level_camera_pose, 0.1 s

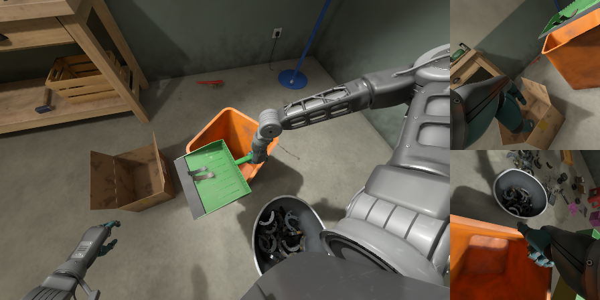R 108 612 294, -41 82 39, 28 52 -80, 0, tips 68 94 79, 22 38 60, 5 38 62, -12 41 68. L -384 603 -22, -9 98 17, -2 17 -98, 22, tips 15 -21 124, 15 -73 125, 6 -44 74, -10 -41 66. Base. Head -38 63. Camera 1156, 0 89 45, 100 0 0
R527653324459582539528552420000t500500500i500500500m500500500r500500500 L404651244491598517498517402022t500500500i500500500m500500500r500500500 B500500500 E500500

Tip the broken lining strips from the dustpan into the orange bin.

R527653324458582538528552419000t497502500i500503499m500502496r500501496 Lt500500501r500500499 B502499473
